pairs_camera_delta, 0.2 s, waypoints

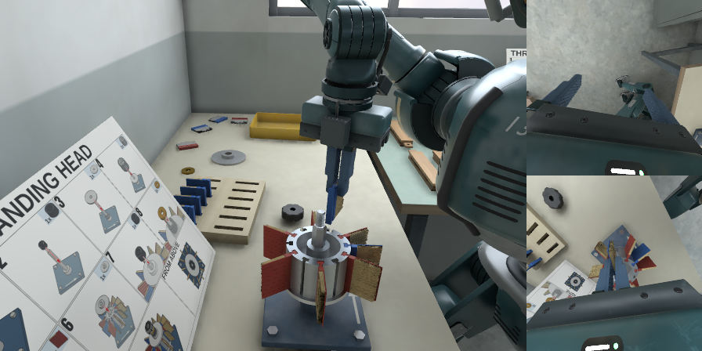R 109 14 547, -1 88 47, 86 25 -46, 6. L 487 281 59, 1 89 45, -90 -19 39, 110. Base. Camera 449, 0 -89 -45

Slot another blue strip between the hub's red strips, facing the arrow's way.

R: position x=+3 y=+8 z=-2 rotation rx=-0.4 ry=+1.9 rz=+0.6 grip=-6 | L: position x=+0 y=+0 z=+0 | base forward=+0 left=+0 turn_left=+0.0
